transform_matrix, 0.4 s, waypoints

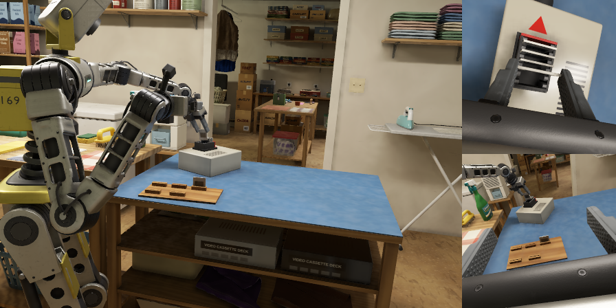R 356 -119 1161, 39 92 -7, 92 -39 1, 110. L 533 620 966, 46 24 -85, 64 -76 13, 49. Base. Camera 262 -1207 1280, 22 95 -22, 98 -21 5
right matrix: 0.016 0.919 0.393 0.356 0.069 -0.394 0.917 -0.119 0.997 0.012 -0.070 1.161; gripper: 0.110
left matrix: 0.614 0.642 0.460 0.533 0.609 -0.756 0.242 0.620 0.503 0.132 -0.854 0.966; gripper: 0.049
base: 0.000 0.000 0.000

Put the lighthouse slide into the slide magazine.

right matrix: 0.016 0.919 0.393 0.356 0.069 -0.393 0.917 -0.118 0.998 0.012 -0.070 1.161
left matrix: 0.604 0.653 0.457 0.533 0.615 -0.747 0.253 0.620 0.506 0.128 -0.853 0.962; gripper: 0.047
